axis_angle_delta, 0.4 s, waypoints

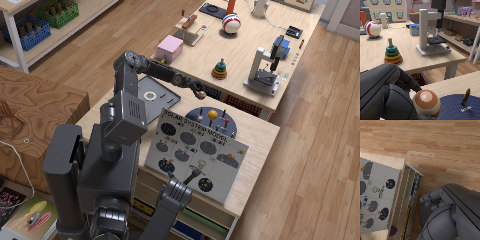R 271 -84 458, -30 83 -47, 54 -26 -80, 81, tips 13 -10 103, 18 89 104, 3 90 105, -11 90 102, -24 88 86. L 390 677 143, 58 -28 -77, -43 -90 0, 26, tips 13 -11 105, 13 -62 105, 6 -38 53, -9 -36 47, -18 -35 43. Base. Camera 207 -700 1444, 5 67 -74, 99 4 10

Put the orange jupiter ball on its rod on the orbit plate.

right position: 0.0 0.0 0.0; thumb: 0.0 0.0 0.0; index: 0.0 0.0 0.0; middle: 0.0 0.0 0.0; ring: 0.0 0.0 0.0; little: 0.0 0.0 0.0
left position: 1.6 -2.1 -3.5; rotation: -0.42 -0.67 -0.61 0.4; gripper: 1.1; thumb: 0.1 -1.6 -0.2; index: 0.2 1.6 -0.4; middle: 0.0 0.0 0.0; ring: 0.0 0.1 -0.1; little: 0.0 0.0 0.0
base: 0.0 0.0 0.0
